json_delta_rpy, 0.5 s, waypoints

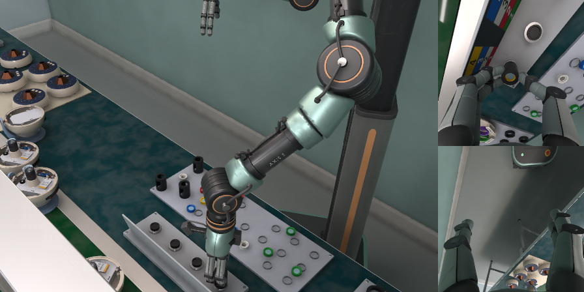R 433 -236 266, 0 0 -100, 0 100 0, 126, tips 0 -75 146, 12 74 147, -12 74 147. L 203 598 55, 0 0 -100, -5 -100 0, 22, tips 0 20 145, 12 -18 146, -12 -19 146. Base. Camera 61 1229 893, 18 -77 -61, -97 -23 1

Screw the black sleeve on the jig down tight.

{"right": {"position": {"x": 0.0, "y": -0.3, "z": -0.2}, "rotation": {"roll": 0.0, "pitch": -0.1, "yaw": 0.0}}, "left": {"position": {"x": -2.1, "y": 0.3, "z": -0.2}, "rotation": {"roll": -0.4, "pitch": -0.1, "yaw": -68.0}, "grip": 0.06, "thumb": {"thumb_x": 0.0, "thumb_y": -7.0, "thumb_z": -2.1}, "index": {"index_x": 0.0, "index_y": 6.0, "index_z": -1.0}, "middle": {"middle_x": 0.0, "middle_y": 6.0, "middle_z": -1.1}}}
